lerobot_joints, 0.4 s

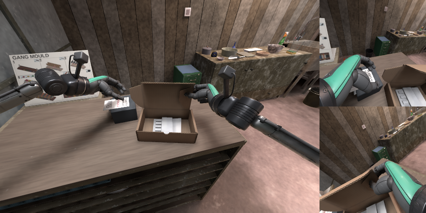R joints 50 51 -48 127 18 -54 124, 553 -59 166, 45 79 -42, 87 -49 3, 1, tips 15 42 121, 23 57 124, 5 59 127, -10 42 56, -22 42 51. L joints 55 76 -43 118 71 -43 72, 544 212 157, 21 -67 -71, -97 -25 -4, 40, tips 15 -19 124, 24 -74 125, 6 -74 126, -10 -40 66, -21 -39 60. Torso joints 241. Base. Head 6 32. Camera 144 9 424, 77 8 -63, 10 -100 -1
{"right_j1.pos": 50.3, "right_j2.pos": 50.6, "right_j3.pos": -48.4, "right_j4.pos": 126.5, "right_j5.pos": 17.9, "right_j6.pos": -54.3, "right_j7.pos": 123.8, "right_grip.pos": 1, "right_thumb_x.pos": 14.7, "right_thumb_y.pos": 41.7, "right_thumb_z.pos": 121.2, "right_index_x.pos": 23.3, "right_index_y.pos": 56.7, "right_index_z.pos": 124.2, "right_middle_x.pos": 4.5, "right_middle_y.pos": 59.5, "right_middle_z.pos": 126.6, "right_ring_x.pos": -9.9, "right_ring_y.pos": 42.5, "right_ring_z.pos": 56.0, "right_little_x.pos": -21.6, "right_little_y.pos": 41.6, "right_little_z.pos": 51.0, "left_j1.pos": 54.8, "left_j2.pos": 76.5, "left_j3.pos": -43.3, "left_j4.pos": 118.1, "left_j5.pos": 71.5, "left_j6.pos": -42.8, "left_j7.pos": 71.5, "left_grip.pos": 41, "left_thumb_x.pos": 15.1, "left_thumb_y.pos": -19.5, "left_thumb_z.pos": 124.4, "left_index_x.pos": 23.8, "left_index_y.pos": -74.0, "left_index_z.pos": 125.2, "left_middle_x.pos": 6.2, "left_middle_y.pos": -74.0, "left_middle_z.pos": 125.6, "left_ring_x.pos": -9.8, "left_ring_y.pos": -40.1, "left_ring_z.pos": 65.7, "left_little_x.pos": -21.1, "left_little_y.pos": -39.1, "left_little_z.pos": 59.8, "t1.pos": 240.6, "forward.pos": 0.0, "left.pos": 0.0, "turn_left.pos": 0.0, "pan.pos": 5.7, "tilt.pos": 31.6}

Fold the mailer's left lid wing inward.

{"right_j1.pos": 49.8, "right_j2.pos": 50.1, "right_j3.pos": -48.9, "right_j4.pos": 125.8, "right_j5.pos": 17.3, "right_j6.pos": -54.8, "right_j7.pos": 124.1, "right_grip.pos": 0, "right_thumb_x.pos": 17.6, "right_thumb_y.pos": 60.9, "right_thumb_z.pos": 112.6, "right_index_x.pos": 21.5, "right_index_y.pos": 45.9, "right_index_z.pos": 120.3, "right_middle_x.pos": 4.9, "right_middle_y.pos": 42.9, "right_middle_z.pos": 118.2, "right_ring_x.pos": -10.1, "right_ring_y.pos": 42.2, "right_ring_z.pos": 56.1, "right_little_x.pos": -21.1, "right_little_y.pos": 41.1, "right_little_z.pos": 51.3, "left_j1.pos": 54.7, "left_j2.pos": 69.8, "left_j3.pos": -43.6, "left_j4.pos": 121.9, "left_j5.pos": 44.2, "left_j6.pos": -55.4, "left_j7.pos": 102.0, "left_grip.pos": 41, "left_thumb_x.pos": 15.2, "left_thumb_y.pos": -19.6, "left_thumb_z.pos": 124.3, "left_index_x.pos": 24.0, "left_index_y.pos": -73.8, "left_index_z.pos": 125.1, "left_middle_x.pos": 6.2, "left_middle_y.pos": -74.1, "left_middle_z.pos": 125.6, "left_ring_x.pos": -10.1, "left_ring_y.pos": -40.5, "left_ring_z.pos": 65.6, "left_little_x.pos": -20.7, "left_little_y.pos": -39.2, "left_little_z.pos": 60.0, "t1.pos": 240.2, "forward.pos": 0.0, "left.pos": 0.0, "turn_left.pos": 0.0, "pan.pos": 5.6, "tilt.pos": 31.6}
